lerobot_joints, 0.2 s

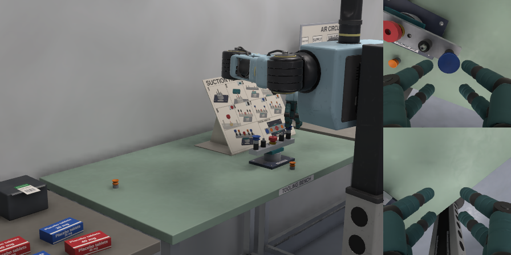R joints 118 85 -113 140 -85 91 -3, 322 -280 174, 0 0 -100, -53 -85 0, 32, tips 19 -24 131, 19 24 131, -19 23 131, -19 -23 131. L joints 88 -6 -93 85 -91 89 35, 360 -120 127, -1 4 -100, 56 -83 -4, 35, tips 19 26 132, 19 -26 131, -19 -25 131, -19 25 131. Torso joints 736. Base. Camera -972 1305 602, 78 -57 -25, -59 -81 0
{"right_j1.pos": 117.5, "right_j2.pos": 85.0, "right_j3.pos": -112.8, "right_j4.pos": 139.6, "right_j5.pos": -85.0, "right_j6.pos": 91.5, "right_j7.pos": -3.5, "right_grip.pos": 28, "right_thumb_x.pos": 18.6, "right_thumb_y.pos": -23.9, "right_thumb_z.pos": 131.3, "right_index_x.pos": 18.6, "right_index_y.pos": 24.1, "right_index_z.pos": 131.5, "right_middle_x.pos": -18.6, "right_middle_y.pos": 23.3, "right_middle_z.pos": 130.7, "right_ring_x.pos": -18.6, "right_ring_y.pos": -23.0, "right_ring_z.pos": 130.9, "left_j1.pos": 88.2, "left_j2.pos": -6.3, "left_j3.pos": -92.9, "left_j4.pos": 84.9, "left_j5.pos": -90.8, "left_j6.pos": 89.3, "left_j7.pos": 35.2, "left_grip.pos": 31, "left_thumb_x.pos": 18.5, "left_thumb_y.pos": 25.7, "left_thumb_z.pos": 131.5, "left_index_x.pos": 18.6, "left_index_y.pos": -25.6, "left_index_z.pos": 131.3, "left_middle_x.pos": -18.6, "left_middle_y.pos": -25.3, "left_middle_z.pos": 130.7, "left_ring_x.pos": -18.6, "left_ring_y.pos": 24.9, "left_ring_z.pos": 131.1, "t1.pos": 735.5, "forward.pos": 0.0, "left.pos": 0.0, "turn_left.pos": 0.0}

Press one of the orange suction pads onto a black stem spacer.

{"right_j1.pos": 121.2, "right_j2.pos": 76.4, "right_j3.pos": -106.7, "right_j4.pos": 140.7, "right_j5.pos": -74.8, "right_j6.pos": 93.6, "right_j7.pos": 5.9, "right_grip.pos": 29, "right_thumb_x.pos": 18.6, "right_thumb_y.pos": -24.1, "right_thumb_z.pos": 131.2, "right_index_x.pos": 18.6, "right_index_y.pos": 24.2, "right_index_z.pos": 131.4, "right_middle_x.pos": -18.6, "right_middle_y.pos": 23.1, "right_middle_z.pos": 130.7, "right_ring_x.pos": -18.6, "right_ring_y.pos": -23.3, "right_ring_z.pos": 131.0, "left_j1.pos": 89.8, "left_j2.pos": 1.8, "left_j3.pos": -91.4, "left_j4.pos": 93.0, "left_j5.pos": -89.5, "left_j6.pos": 90.7, "left_j7.pos": 35.5, "left_grip.pos": 31, "left_thumb_x.pos": 18.5, "left_thumb_y.pos": 25.7, "left_thumb_z.pos": 131.5, "left_index_x.pos": 18.6, "left_index_y.pos": -25.5, "left_index_z.pos": 131.5, "left_middle_x.pos": -18.6, "left_middle_y.pos": -25.3, "left_middle_z.pos": 130.8, "left_ring_x.pos": -18.6, "left_ring_y.pos": 25.8, "left_ring_z.pos": 131.0, "t1.pos": 735.5, "forward.pos": -0.2, "left.pos": -0.1, "turn_left.pos": 0.0}
